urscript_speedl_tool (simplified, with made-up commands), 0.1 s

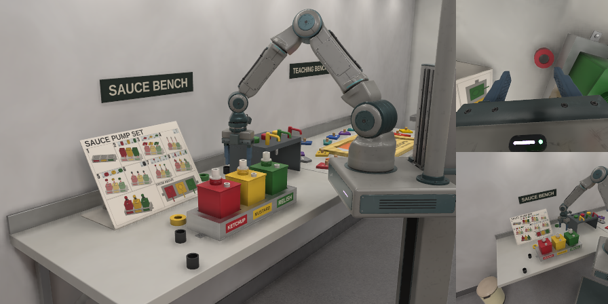R 33 436 1548, 0 100 0, 93 0 -37, 72. Base. Camera 564, 0 25 97, 100 1 0

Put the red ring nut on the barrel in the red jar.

speedl(in_tool([-0.009, 0.026, 0.027, 0.01, -0.01, -0.69]), a=5)
rq_move(88)
set_base([0.000, 0.000, 0.00])
